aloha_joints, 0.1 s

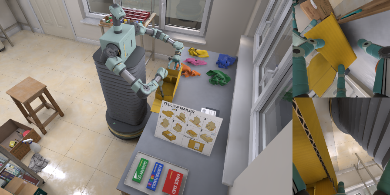R joints 61 18 -90 102 108 -99 -32, 337 0 778, -27 11 -96, -79 54 29, 142, tips 0 -110 127, 96 55 129, -96 56 128. L joints 29 56 -42 89 137 -79 -61, 434 248 828, 2 -81 -59, -2 59 -81, 78, tips 0 47 147, 41 -24 146, -40 -23 146. Torso joints 384. Base. Camera 752 -1171 2036, -27 61 -75, 93 37 -3
[0.498, 0.984, -0.741, 1.551, 2.391, -1.372, -1.060, 0.55, 0.000, 0.047, 0.147, 0.041, -0.024, 0.146, -0.040, -0.023, 0.146, 1.059, 0.313, -1.575, 1.785, 1.877, -1.726, -0.560, 1.00, 0.000, -0.110, 0.127, 0.096, 0.055, 0.129, -0.096, 0.056, 0.128, 0.384, 0.000, 0.000, 0.000]

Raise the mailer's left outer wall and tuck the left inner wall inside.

[0.501, 0.980, -0.745, 1.550, 2.386, -1.372, -1.055, 0.55, 0.000, 0.047, 0.147, 0.041, -0.024, 0.146, -0.041, -0.023, 0.146, 1.015, 0.332, -1.547, 1.711, 1.945, -1.695, -0.649, 1.00, 0.000, -0.097, 0.136, 0.095, 0.054, 0.129, -0.099, 0.056, 0.126, 0.384, 0.000, 0.000, 0.000]
